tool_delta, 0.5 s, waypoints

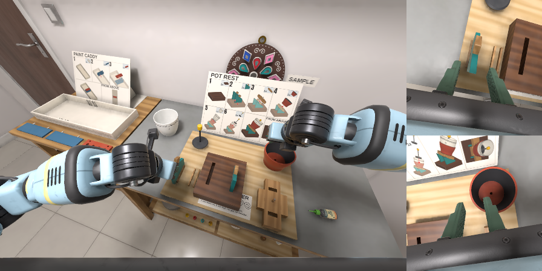R 261 398 347, 14 85 51, 97 -1 -25, 32. L -117 449 273, 15 86 48, 96 0 -30, 45. Base. Head 0 47. Camera 1346, 0 73 68, 100 0 0

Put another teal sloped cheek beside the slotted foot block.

L502499568 B500500500
